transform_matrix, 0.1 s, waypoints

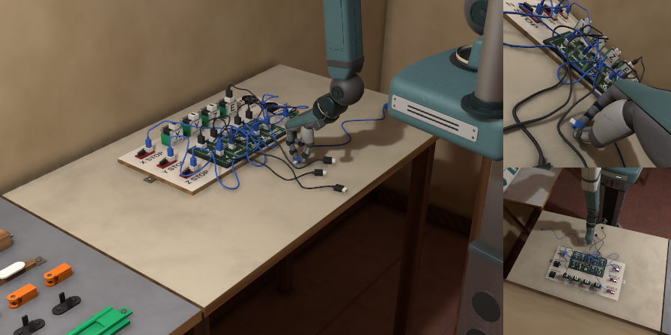R 481 73 15, 1 1 -100, 99 12 1, 1, tips 15 35 125, 16 57 126, 7 44 69. Base. Camera -654 1175 867, 67 -56 -49, -65 -76 -1
matrix: -0.123 0.992 0.007 0.481 0.992 0.123 0.010 0.073 0.009 0.008 -1.000 0.015; gripper: 0.001; thumb: 0.015 0.035 0.125; index: 0.016 0.057 0.126; middle: 0.007 0.044 0.069
base: 0.000 0.000 0.000

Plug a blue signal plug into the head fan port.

matrix: -0.123 0.992 0.004 0.481 0.992 0.123 0.013 0.074 0.013 0.006 -1.000 0.014; gripper: 0.000; thumb: 0.016 0.048 0.120; index: 0.018 0.045 0.121; middle: 0.007 0.044 0.068
base: 0.000 0.000 -0.001
